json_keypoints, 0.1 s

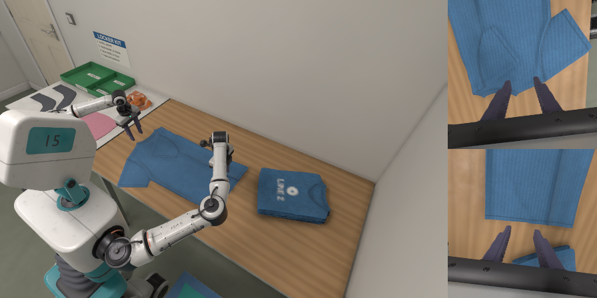R 594 -250 179, 12 1 -99, 99 3 12, 50. L 550 296 186, 12 1 -99, -99 -3 -12, 50. Base. Camera -64 -680 1129, 60 39 -70, 56 -83 2
{"right": {"points": [579.2, -251.0, 297.9, 559.1, -251.1, 174.4, 629.0, -249.3, 183.1]}, "left": {"points": [535.9, 295.4, 304.8, 515.6, 295.4, 181.4, 585.4, 297.3, 189.9]}, "base": [0.0, 0.0, 0.000]}

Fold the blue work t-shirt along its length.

{"right": {"points": [562.7, -251.0, 287.3, 540.2, -251.5, 164.7, 607.4, -249.8, 171.0]}, "left": {"points": [502.1, 283.4, 293.2, 477.9, 282.9, 170.5, 548.0, 284.8, 176.9]}}
